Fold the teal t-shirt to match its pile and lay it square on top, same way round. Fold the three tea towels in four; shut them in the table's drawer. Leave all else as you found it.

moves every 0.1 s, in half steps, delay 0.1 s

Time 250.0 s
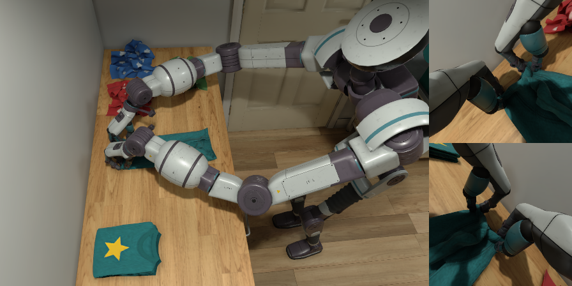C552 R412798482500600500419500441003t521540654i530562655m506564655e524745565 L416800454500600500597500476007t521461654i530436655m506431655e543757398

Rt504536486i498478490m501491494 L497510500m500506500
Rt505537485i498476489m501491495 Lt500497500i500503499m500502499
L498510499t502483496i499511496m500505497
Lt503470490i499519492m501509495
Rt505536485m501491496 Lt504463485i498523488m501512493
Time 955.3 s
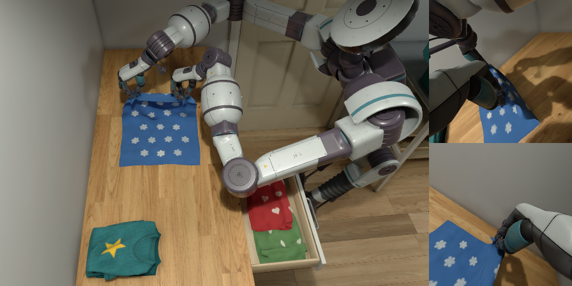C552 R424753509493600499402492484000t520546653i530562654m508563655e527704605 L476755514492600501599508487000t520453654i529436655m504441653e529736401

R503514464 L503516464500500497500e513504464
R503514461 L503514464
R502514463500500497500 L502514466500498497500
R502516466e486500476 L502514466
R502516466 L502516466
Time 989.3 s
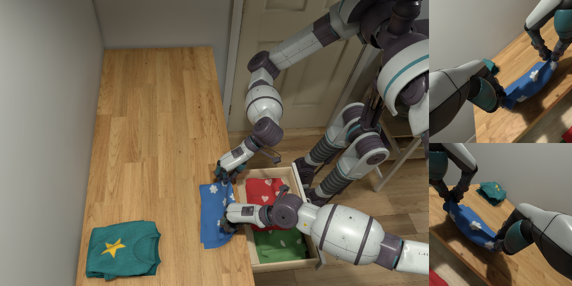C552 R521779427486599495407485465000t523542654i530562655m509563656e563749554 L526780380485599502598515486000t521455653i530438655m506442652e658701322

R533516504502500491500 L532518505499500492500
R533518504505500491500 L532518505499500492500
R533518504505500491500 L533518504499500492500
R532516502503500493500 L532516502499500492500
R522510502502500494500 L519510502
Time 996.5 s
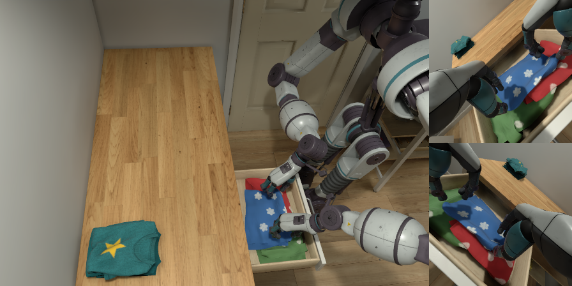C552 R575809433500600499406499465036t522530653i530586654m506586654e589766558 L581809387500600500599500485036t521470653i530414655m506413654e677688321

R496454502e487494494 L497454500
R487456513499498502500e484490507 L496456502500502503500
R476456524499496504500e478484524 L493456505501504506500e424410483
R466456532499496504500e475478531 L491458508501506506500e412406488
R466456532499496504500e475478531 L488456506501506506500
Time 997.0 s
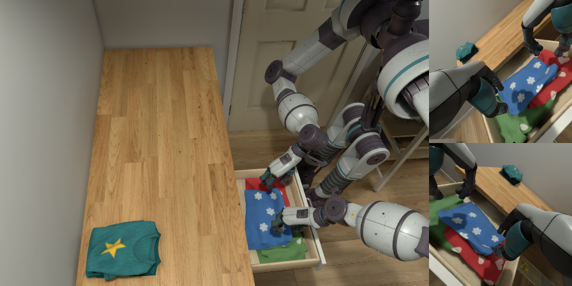C552 R572796436498600499407497463036t522530653i530586654m506586654e585764560 L580797387497600500599503484036t521470653i530414655m506413654e666670316

R468458533499496504500e475478534 L493460505502504504500
R471456530499496504500e476478532 L493458502502504507500
R471454530499496504500e478476534 L493456502502504507500
R472458529e479476532 L493460502501504506500
R481474521499498502500 L496476502
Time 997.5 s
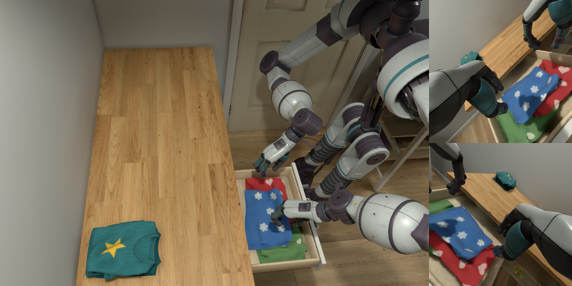C552 R564786443494600497408494460036t522530653i530586654m506586654e579758568 L577787388492600502598508480036t521470653i530414655m506413654e651651316

L499492502
hold
R500500497
hold
hold
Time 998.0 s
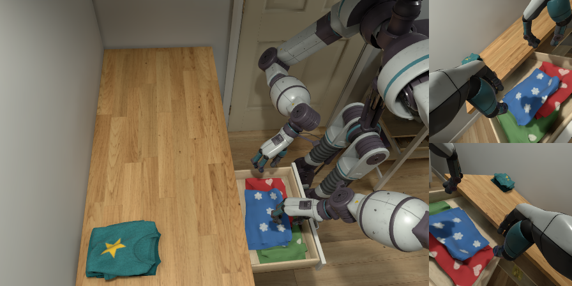C552 R562782446494600497409493460036t522530653i530586654m506586654e577756571 L577784389491600502597509479036t521470653i530414655m506413654e650648316

hold
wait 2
R500500500
hold
hold
R509512495t500503500i500497500m500497500
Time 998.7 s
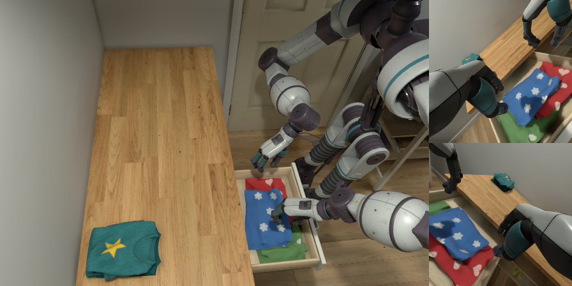C552 R562782446494600497409493460036t522530653i530586654m506586654e577756571 L577784389491600502597509479036t521470653i530414655m506413654e650648316

R517524488501500498500t500507500i500494500m500493500
R524530483t500510500i500491500m500490500 L500500500
R522528482501500498500t500504500i500496500m500495500
R524530483501500498500t500504500i500496500m500495500
R524530483m500499500
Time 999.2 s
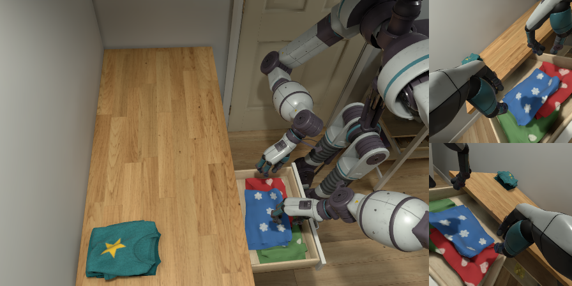C552 R566788443495600498409494460020t522538653i530578654m506578654e580759569 L576784389491600502597509479036t521470653i530414655m506413654e650648316

R524530483501500498500t501513497i500492498m500496499e510510485
R521530484t500501500i500498500m500499500e508510483
R521530484501500498500t500507498i500496499m500497499e510510485
R524530483t501514495i500491497m500494498
R516528487500500497500t499497501i500502501m500501501
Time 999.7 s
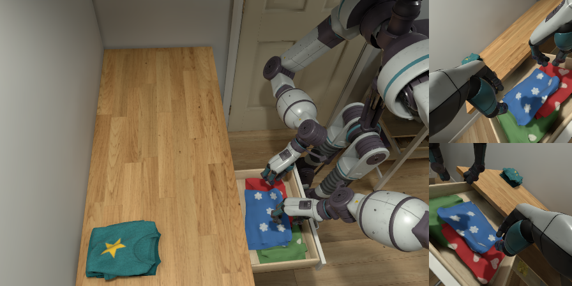C552 R572796439496600499409496460007t522546652i530573653m506574654e584762564 L576784389491600502597509479036t521470653i530414655m506413654e650648316

R515530491501500496500m500503501
R513530493i500506502
R512530492501500498500
R510530490501500496500
R511528493e504504495
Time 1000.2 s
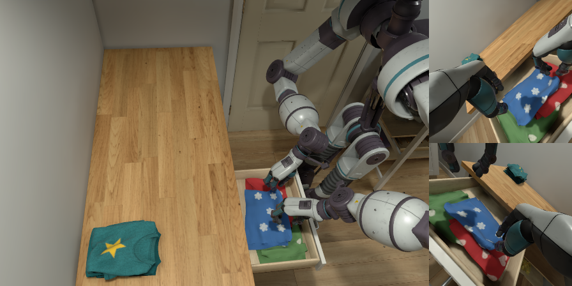C552 R576804436498600500408499460013t521541653i530575655m506575654e587764562 L576784389491600502597509479036t521470653i530414655m506413654e650648316

R508518496
hold
hold
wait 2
R500504500
R500510500
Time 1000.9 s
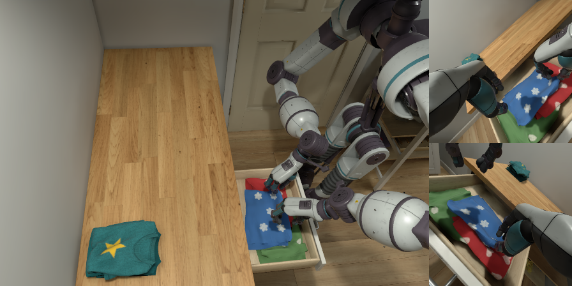C552 R577807435500600500408500460013t521541653i530575654m506575654e588765561 L576784389491600502597509479036t521470653i530414655m506413654e650647316

R500512500
R500512500
R500512500
R502514501
R502512501
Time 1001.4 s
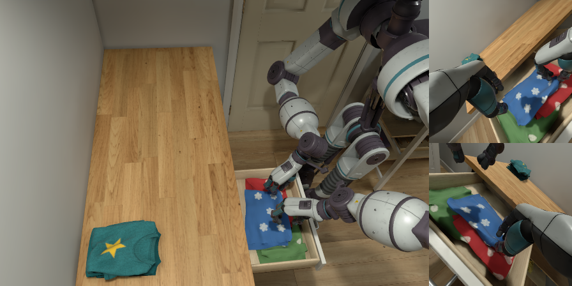C552 R577810435500600500408500460013t521541653i530575654m506575654e589765561 L576784389491600502597509479036t521470653i530414655m506413654e650647316

R500512500
R500512500
R500512500
R500512500
R500512500
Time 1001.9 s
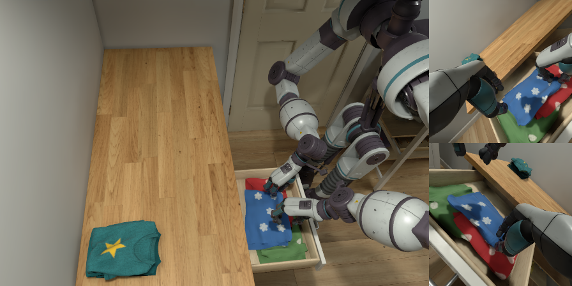C552 R577812435500600500408500460013t521541653i530575654m506575654e590766562 L576784389491600502597509479036t521470653i530414655m506413654e650647316

R502512501
R502512501
R500512500
R501512498e494498501
R501512498e494498501
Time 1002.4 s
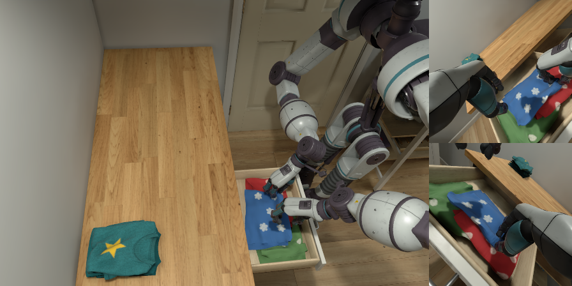C552 R577816436500600500408500460013t521541653i530575654m506575654e591766562 L576784389491600502597509479036t521470653i530414655m506413654e650647316

R500514500e499500502
R502512501e503502503
R502512501500498500500e503500503
R500512500
R500510500
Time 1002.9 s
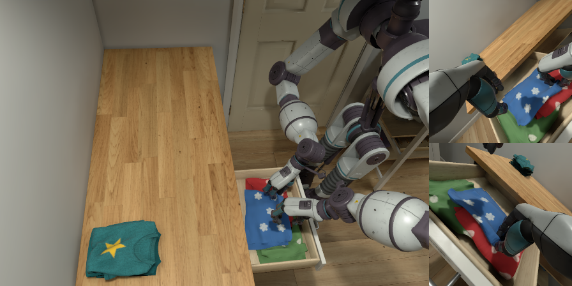C552 R578819436500600500409500459014t521541653i530575654m506575654e591766562 L576784389491600502597509479036t521470653i530414655m506413654e650647316

hold
R500502500
hold
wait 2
R500484497
R499468494
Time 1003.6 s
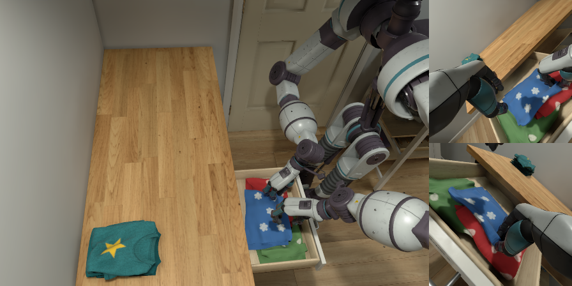C552 R578820436500600500409500459014t521541653i530575654m506575654e591766563 L576784389491600502597509479036t521470653i530414655m506413654e650648316

R499458492500502500500
R501460493e489496488
R501460493
R499458494
R501460493
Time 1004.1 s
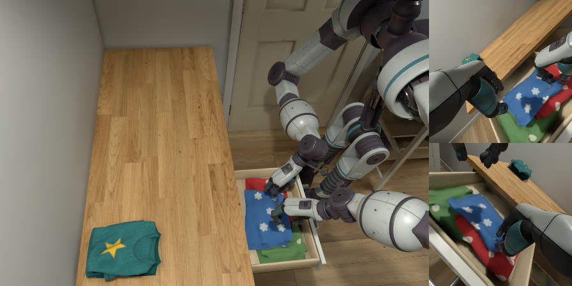C552 R578810434500600500408500460014t521541653i530575654m506575654e589766560 L576784389491600502597509479036t521470653i530414655m506413654e650648316

R499462494
R501476496
hold
R500500500
hold
hold
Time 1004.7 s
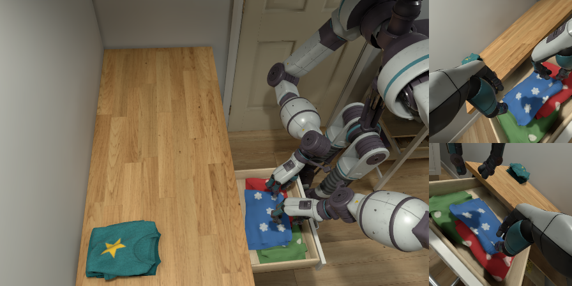C552 R578804433500600500408500460014t521541653i530575654m506575654e588766558 L576784389491600502597509479036t521470653i530414655m506413654e650648316

hold
R492488517499500502500t500496500i500503500m500503500e489492517 L502506510t500497500i500504500m500503500
R484474533t500493500i500507500m500507500e482486535 L506512518498498499500t500493500i500507500m500506500
R478464544497500503500t500490500i500510500m500510500e482482545 L507516523500498497500t500490500i500510500m500509500
R478464544499498504500t500489500i500511500m500511500e486480546 L507514523500498497500t500496500i500505500m500504500
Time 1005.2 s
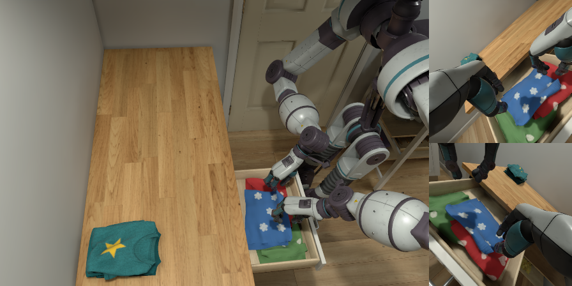C552 R576800437499600499408499460023t521537653i530580654m506580654e586764561 L577785391492600501598508480027t522466653i530419655m506418654e651651316

R478466544499498504500t500489500i500511500m500511500e486480546 L507514523t500497500i500505500m500505500e528550497
R479466542t501491500i500508500m500508500e488480544 L507514523500498497500i500502499m500501500
R481468543499500502500e489480545 L507516523500498497500t501488497i500509498m500504499
R479464542499500504500e488478544 L508514522500498497500t500498500i500501500m500502500
R479468542499498504500t500499500e489476545 L511514519500498497500t500495499i500502500m500502500e594596517
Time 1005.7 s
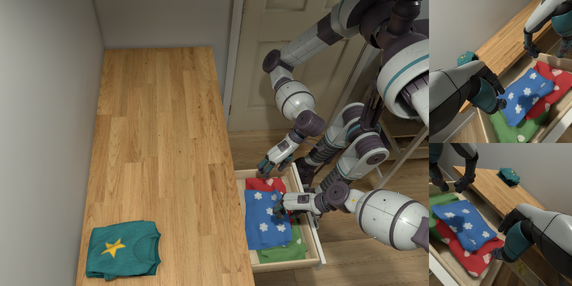C552 R570792448496600498409495459049t522523653i530593654m506593654e583759573 L579789397495600501598505481010t522456652i530428654m506424654e661666315

R479468542499498504500e491476547 L508516522t501487496i500508497m500505498e563580517
R477472548497500503500e493472553 L506524525498498499500t500501500i500499500m499500500
R473478556497500503500 L503534528500496497500t499506502i500495501m500499501
R472478557499498504500 L505538532
R474478558499498504500 L506540533500498497500i500497501
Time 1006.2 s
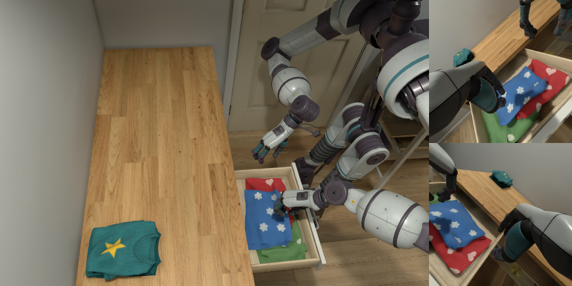C552 R564784460492600496410491458050t522523653i530593654m506593654e581752586 L581795403497600500599503484010t522457653i530427654m506425654e678689321

R474478558499500504500 L508540532
R474480558497500503500e504458568 L506540531500498497500
R472480557499498504500e503454567 L505538529
R475480554499498504500e507456562 L505536529500498497500
R484488533e506472541 L502522520
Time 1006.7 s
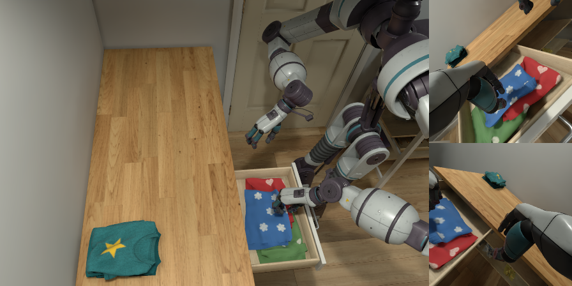C552 R558779473489599495411488457050t522523653i530593654m506593654e582742604 L582804411499600500599501485014t521459653i530425655m506425655e684708329

R494496513499500502500e503488515 L502510507500498500500
hold
hold
hold
hold
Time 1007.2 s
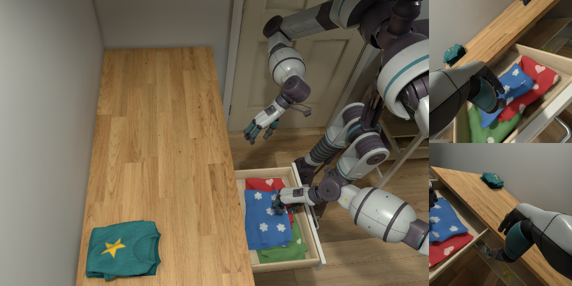C552 R555778478487599494411486457050t522523653i530593654m506593654e583739609 L583807413500600500599500486014t521459653i530425655m506425655e686713332

L500502503
L502506501
L501512498
L501512498
L500512500
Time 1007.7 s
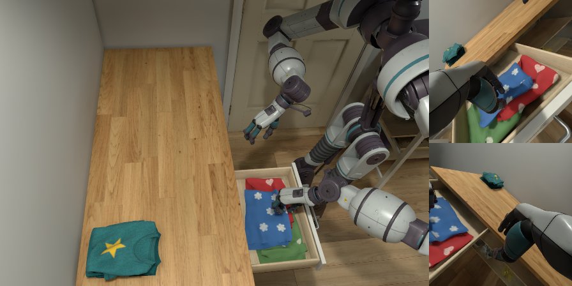C552 R555778478487599494411486457050t522523653i530593654m506593654e583739609 L583809413500600500599500486014t521459653i530425655m506425655e686714332

L500512500
L500512500
L502512501
L502512501
L503512500
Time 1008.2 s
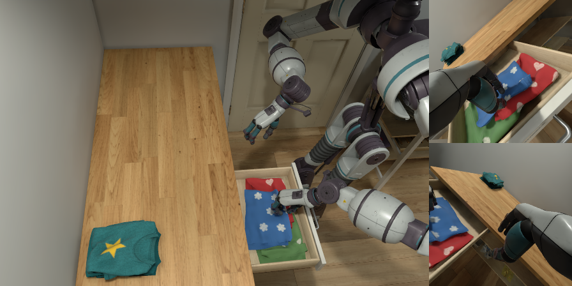C552 R555778478487599494411486457050t522523653i530593654m506593654e583739609 L583812413500600500599500486014t521459653i530425655m506425655e687716333

L501512498
L500512500
L500512500
L502512501
L502514501
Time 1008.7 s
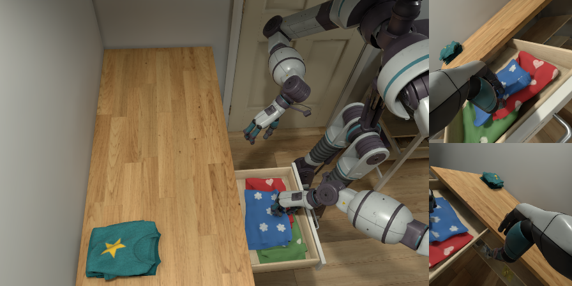C552 R555778478487599494411486457050t522523653i530593654m506593654e583739609 L584815413500600500599500486014t521459653i530425655m506425655e688718335

L502514501
L502512501
L502512501
L501512498
L501512498
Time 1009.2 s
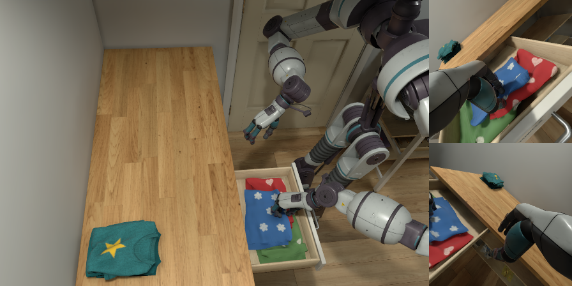C552 R555778478487599494411486457050t522523653i530593654m506593654e583739609 L584818414500600500599500486014t521459653i530425655m506425655e689720336

L501512498
L502510501
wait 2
L500502500
hold
Lt501501500
L500490500t501505500i500496500m500496500
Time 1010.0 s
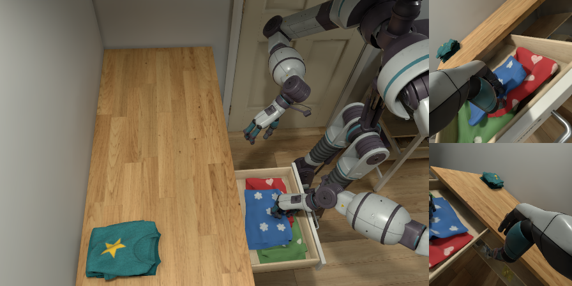C552 R555778478487599494411486457050t522523653i530593654m506593654e583739609 L584821413500600500599500486014t521459653i530425655m506425655e689721337

L501474498502500501500t501509499i500491500m499491500
L503462497502500504500t500510500i500488500m500491500
L503460497t500506500i500493500e499466479
L504458498500500503500t499502500i500499500m500498500
L503458497500500503500
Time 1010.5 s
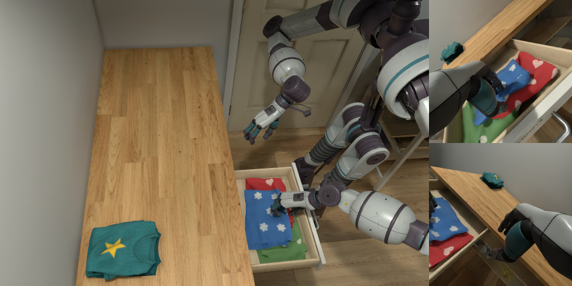C552 R555778478487599494411486457050t522523653i530593654m506593654e583739609 L585814413498600501599502486034t522469653i530414654m506416655e689716334

L504460498500500503500
L504460498499500504500
L515464497500500510500e512456482
L532468495503500518500e523442485
L545474492505500522500e538432484
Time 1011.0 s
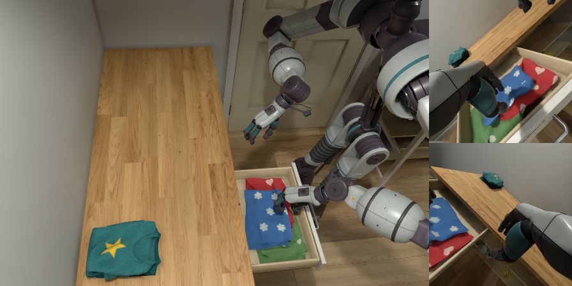C552 R555778478487599494411486457050t522523653i530593654m506593654e583739609 L585804412495600501599505486033t521469653i530416654m506415655e690707330

L551476495504500524500e545440492
L549474493503500525500e553446501
L547474492503500525500e564456513
L539486496502500517500e553472514
L517490498
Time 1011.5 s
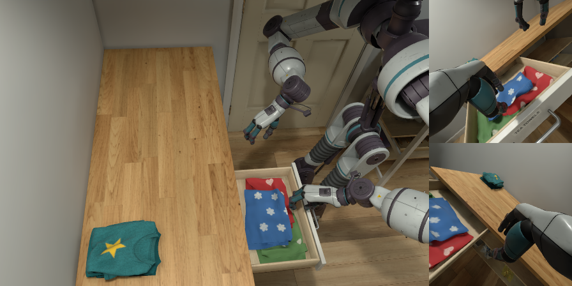C552 R556778478488599494411486457050t522523653i530593654m506593654e583739609 L597796410473596504595527487033t521469653i530416654m506415655e701692329

hold
R498500499 L498500499500500500500
hold
hold
L503502500500500503500
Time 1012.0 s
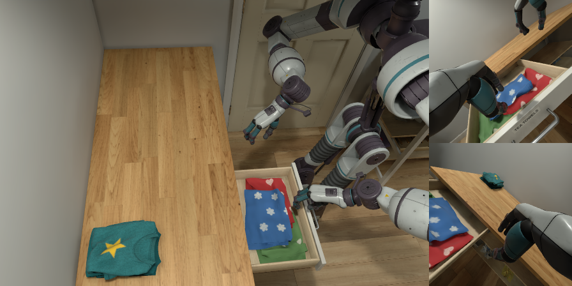C552 R555778478488599494411486457050t522523653i530593654m506593654e583739609 L599795410470595505594531487033t521469653i530416654m506415655e705691330

L516504500502500510500
L532506498503500518500e605516564
L545508498504500521500e635520593
L548508498502500520500e627516597
L547510496502500520500e588506573
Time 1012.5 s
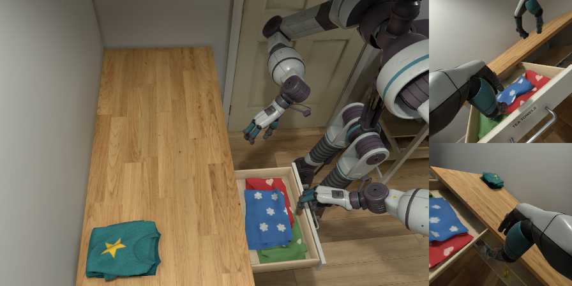C552 R555777478488599494411486457050t522523653i530593654m506593654e583739609 L604796410460592506591540487033t521469653i530416654m506415655e722693341

L541508497502500520500e542492534
L540512499504500521500
L538510497502500522500
L539520503502500522500
L538534510504500521500
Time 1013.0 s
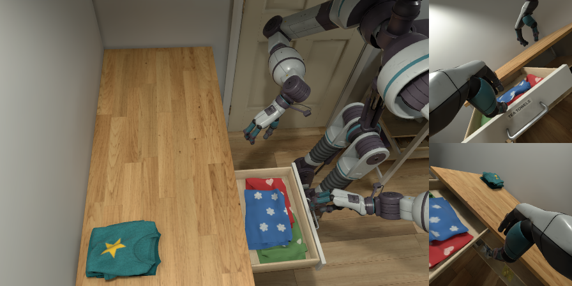C552 R555778478488599494411486457050t522523653i530593654m506593654e583739609 L614798409444583508582556488033t521469653i530416654m506415655e733692349

L536544516504500521500
L533548516503500518500
L533550516503500518500e481550505
L532548515503500518500e470552499
L522544510502502514500e465546495
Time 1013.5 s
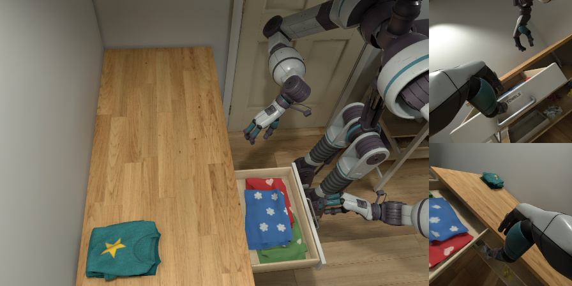C552 R556777478487599494411486457050t522523653i530593654m506593654e583739609 L622806413432572509572569490033t521469653i530416654m506415655e730702350

L509540505501502508500e475542503
L499538502
L494534501500500503500
L499528502
hold
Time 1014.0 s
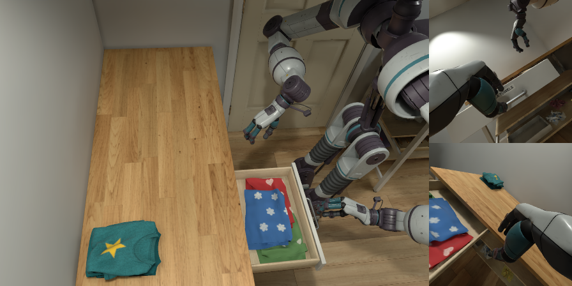C552 R555777478487599494411486457050t522523653i530593654m506593654e583738609 L625817415425565511564576491033t521469653i530416654m506415655e724713352

L498502499500500500500
hold
hold
hold
L497502500
L494506501
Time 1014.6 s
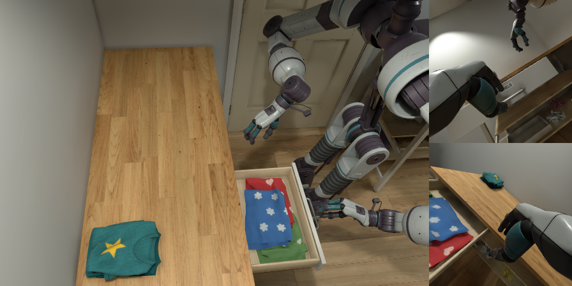C552 R555777478487599494411486457050t522523653i530593654m506593654e583738609 L625819415424564511564577491033t521469653i530416654m506415655e724714352

L492508501
L490508502
L490506502
L490506502
L492508501
